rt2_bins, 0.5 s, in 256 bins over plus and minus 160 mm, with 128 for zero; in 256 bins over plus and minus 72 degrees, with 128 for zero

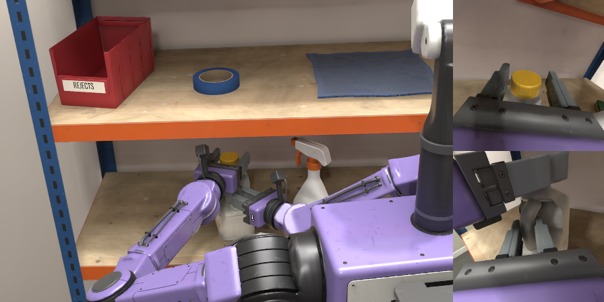R 614 246 974, 79 61 -6, 61 -79 -1, 25. L 665 247 1048, 90 -43 1, -43 -90 0, 64. Camera -707 340 1807, 88 -5 -47, -9 -99 -6

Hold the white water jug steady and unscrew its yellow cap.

0 129 128 128 128 128 128 203 126 127 128 128 128 62 81
